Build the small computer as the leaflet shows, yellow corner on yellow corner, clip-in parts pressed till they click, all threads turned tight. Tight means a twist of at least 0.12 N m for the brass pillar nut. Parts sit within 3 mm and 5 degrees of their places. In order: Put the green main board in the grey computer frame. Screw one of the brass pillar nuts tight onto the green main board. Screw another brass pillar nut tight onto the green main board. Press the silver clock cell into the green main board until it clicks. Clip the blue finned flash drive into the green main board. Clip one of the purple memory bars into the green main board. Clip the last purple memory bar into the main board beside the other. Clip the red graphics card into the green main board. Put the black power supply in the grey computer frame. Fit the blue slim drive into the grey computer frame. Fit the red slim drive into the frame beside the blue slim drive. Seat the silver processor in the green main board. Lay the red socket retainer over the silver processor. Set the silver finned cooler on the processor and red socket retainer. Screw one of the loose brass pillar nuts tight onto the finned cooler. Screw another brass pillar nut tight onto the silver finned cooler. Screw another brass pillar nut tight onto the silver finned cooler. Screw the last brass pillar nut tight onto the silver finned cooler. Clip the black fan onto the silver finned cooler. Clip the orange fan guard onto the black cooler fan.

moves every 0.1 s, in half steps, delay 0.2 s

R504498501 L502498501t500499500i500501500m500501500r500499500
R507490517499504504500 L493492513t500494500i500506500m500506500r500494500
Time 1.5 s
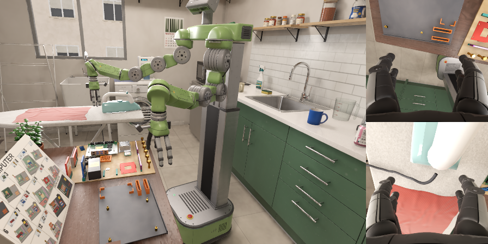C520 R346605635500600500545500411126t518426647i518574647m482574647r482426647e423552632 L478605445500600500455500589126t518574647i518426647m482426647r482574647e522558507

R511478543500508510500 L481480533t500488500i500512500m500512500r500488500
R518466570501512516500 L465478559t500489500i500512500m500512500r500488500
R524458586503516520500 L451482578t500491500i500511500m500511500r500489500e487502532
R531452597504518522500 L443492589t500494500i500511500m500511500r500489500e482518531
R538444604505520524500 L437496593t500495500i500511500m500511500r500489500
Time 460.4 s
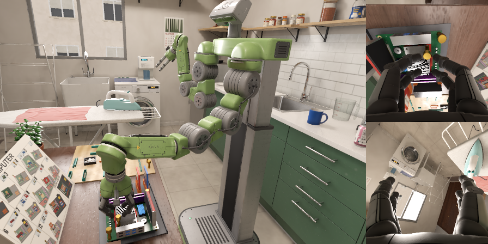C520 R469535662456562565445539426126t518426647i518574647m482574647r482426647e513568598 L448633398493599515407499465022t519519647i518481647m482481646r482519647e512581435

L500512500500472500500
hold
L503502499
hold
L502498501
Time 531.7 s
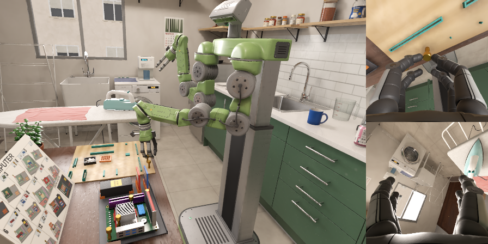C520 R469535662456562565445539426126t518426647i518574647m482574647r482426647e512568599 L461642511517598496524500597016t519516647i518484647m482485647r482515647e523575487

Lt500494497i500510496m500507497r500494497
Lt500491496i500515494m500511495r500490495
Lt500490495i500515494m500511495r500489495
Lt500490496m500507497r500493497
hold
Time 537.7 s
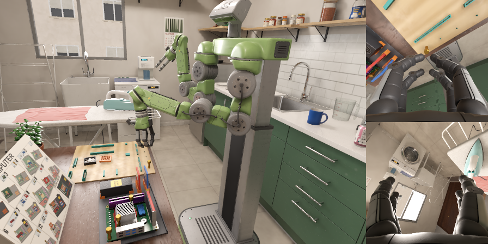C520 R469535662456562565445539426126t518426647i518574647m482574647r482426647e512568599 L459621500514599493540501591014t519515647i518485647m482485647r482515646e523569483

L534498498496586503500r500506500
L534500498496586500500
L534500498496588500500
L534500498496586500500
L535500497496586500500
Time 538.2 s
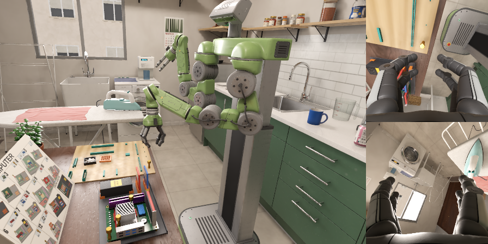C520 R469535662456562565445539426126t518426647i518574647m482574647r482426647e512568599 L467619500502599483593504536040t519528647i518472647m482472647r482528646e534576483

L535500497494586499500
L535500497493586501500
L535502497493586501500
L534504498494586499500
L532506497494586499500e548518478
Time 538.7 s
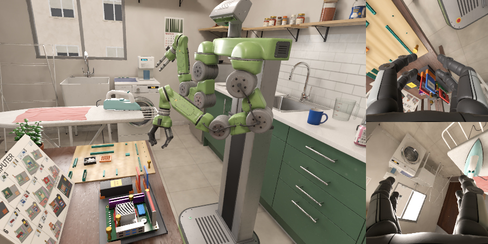C520 R469535662456562565445539426126t518426647i518574647m482574647r482426647e512568599 L476620499485597483588506453040t519528647i518472647m482472647r482528646e549589479

L533508496492586498500e552508474
L531516495491582500500
L526522497493570501500
L516516499496544500500
hold
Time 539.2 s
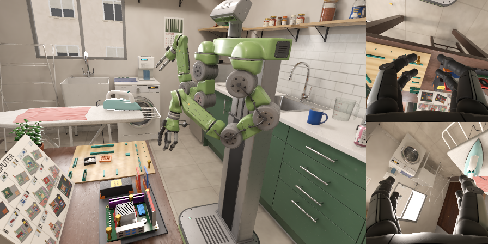C520 R470535662456562565445539426126t518426647i518574647m482574647r482426647e512568599 L483623499475597492535501406040t519528647i518472647m482472647r482528646e561596473

hold
hold
hold
hold
B500500498
B500500490
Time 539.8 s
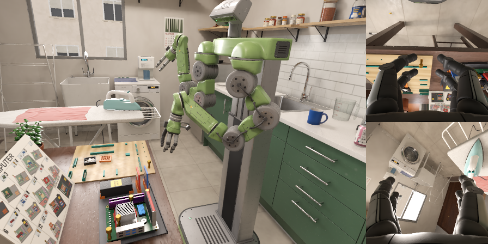C520 R470535662456562565445539426126t518426647i518574647m482574647r482426647e512568599 L484624499475597493528500404040t519528647i518472647m482472647r482528646e561597472

B500500479
B500500468
B500500457
B500500448
B500500439
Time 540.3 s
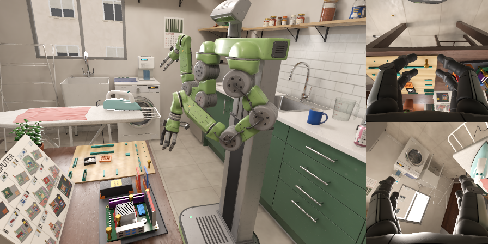C520 R482535670462562569439539431126t518426647i518574647m482574647r482426647e519568604 L482624506475597495520500402040t519528647i518472647m482472647r482528646e557597473

B500500432
B500500425
B500500421
B500500418
B500500417
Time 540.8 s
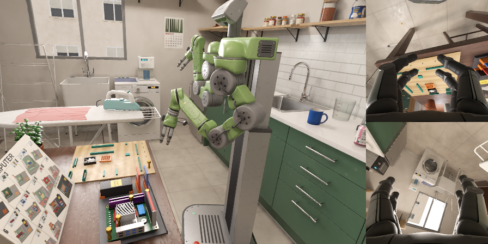C520 R520535686480562576424539448126t518426647i518574647m482574647r482426647e539568613 L479624528474597501495500400040t519528647i518472647m482472647r482528646e544597477

B500500416
B500500418
B500500422
B500500428
B500500434
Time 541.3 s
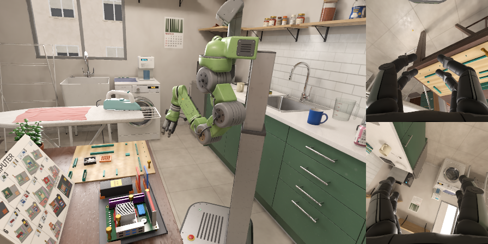C520 R569535693503562578412538473126t518426647i518574647m482574647r482426647e566568617 L484624553476597509466500406040t519528647i518472647m482472647r482528646e531597486

B500500441
B500500450
B500500460
B500500470
B500500481
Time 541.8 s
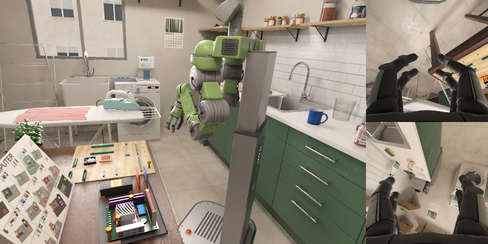C520 R602535689518562576408538491126t518426647i518574647m482574647r482426647e585568616 L491624569478597513448500415040t519528647i518472647m482472647r482528646e524597494

hold
hold
hold
hold
hold
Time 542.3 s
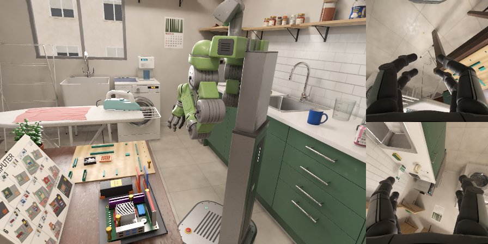C520 R608535688521562576408539494126t518426647i518574647m482574647r482426647e588568615 L493624571478597514445500417040t519528647i518472647m482472647r482528646e523597495

hold
R501500497 L501502497
R500504496e500506500 L499506498e500506500
R500512496e500514500 L499512498e500514500
R499520498e500520500 L499520498e500522500
R499526498e500526500 L501526497e500528500
R499532498e500534500 L501532497e500534500
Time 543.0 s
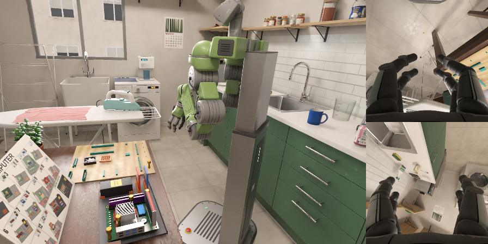C520 R608537688521562576408539494126t518426647i518574647m482574647r482426647e587571615 L492626571478597514445500416040t519528647i518472647m482472647r482528646e523599495

R501538497e500540500 L499538498e500540500
R501544497e500546500 L499546498e500544500
R500548496e500550500 L499552498e501548497
R498554496e499556498 L501556497e501552497
R499552498e499554498 L501552497e501550497
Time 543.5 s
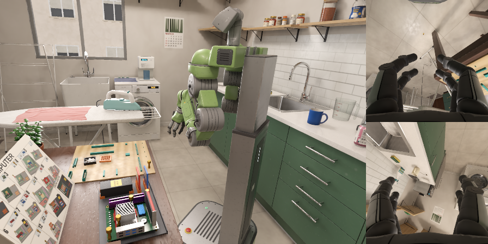C520 R608546688521562576408539494126t518426647i518574647m482574647r482426647e587579615 L492635571478597514445500416040t519528647i518472647m482472647r482528646e523607495

R501544497e500546500 L499544498e500546500
R501542497e500544500 L499544498e500544500
R500542496e500544500 L501544497e500544500
R498544496e500546500 L501546497e500546500
R499542498e500544500 L499544498e500546500
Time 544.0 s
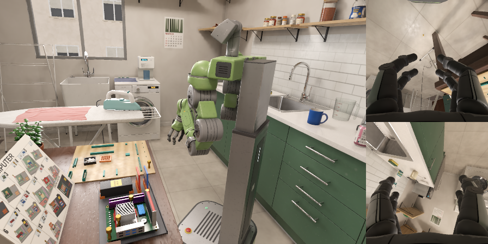C520 R608559688521562576408539494126t518426647i518574647m482574647r482426647e587592615 L492648571478597514445500416040t519528647i518472647m482472647r482528646e523620495

R499544498e500546500 L499544498e500546500
R501542497e500544500 L501542497e500544500
R501542497e500544500 L501544497e500544500
R501542497e500542500 L499542498e500544500
R500540496e500542500 L499542498e500544500
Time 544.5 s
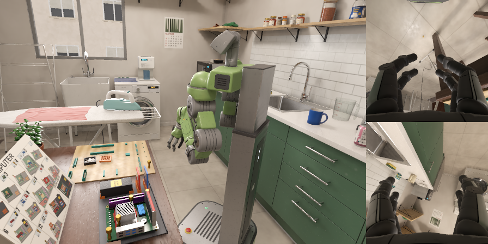C520 R607571688521562576408539494126t518426647i518574647m482574647r482426647e587604615 L493659571478597514445500416040t519528647i518472647m482472647r482528646e523632495

R498542496e500544500 L499544498e500544500
R499542498e500544500 L501544497e500544500
R499542498e500544500 L501542497e500544500
R501540497e500542500 L500540500e500542500
R501540497e500542500 L499542498e500542500
